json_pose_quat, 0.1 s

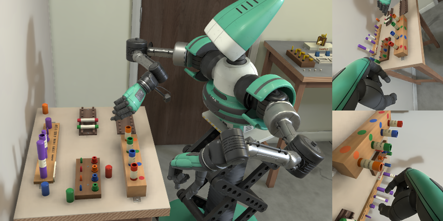R 517 -70 123, 68 -41 -61, 48 87 -5, 15, tips 15 26 124, 15 68 126, 7 44 72, -10 41 64, -22 39 59. L 526 422 187, 18 3 -98, -23 97 -1, 14, tips 15 -26 125, 15 -67 126, 6 -43 74, -10 -40 66, -22 -39 59. Base. Camera 956 1001 843, -45 -73 -51, -88 47 9
{"right": {"position": [0.517, -0.070, 0.123], "rotation": [0.423, 0.213, 0.871, -0.132], "gripper": 0.015, "thumb": [0.015, 0.026, 0.124], "index": [0.015, 0.068, 0.126], "middle": [0.007, 0.044, 0.072], "ring": [-0.010, 0.041, 0.064], "little": [-0.022, 0.039, 0.059]}, "left": {"position": [0.526, 0.422, 0.187], "rotation": [0.091, -0.114, 0.989, 0.005], "gripper": 0.014, "thumb": [0.015, -0.026, 0.125], "index": [0.015, -0.067, 0.126], "middle": [0.006, -0.043, 0.074], "ring": [-0.010, -0.040, 0.066], "little": [-0.022, -0.039, 0.059]}, "base": [0.000, 0.000, 0.000]}

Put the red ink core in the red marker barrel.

{"right": {"position": [0.531, -0.097, 0.120], "rotation": [0.347, 0.210, 0.907, -0.111], "gripper": 0.014, "index": [0.015, 0.068, 0.125], "middle": [0.007, 0.044, 0.073], "ring": [-0.010, 0.041, 0.066], "little": [-0.021, 0.039, 0.059]}, "left": {"thumb": [0.014, -0.026, 0.124], "middle": [0.006, -0.044, 0.075], "little": [-0.021, -0.039, 0.059]}}
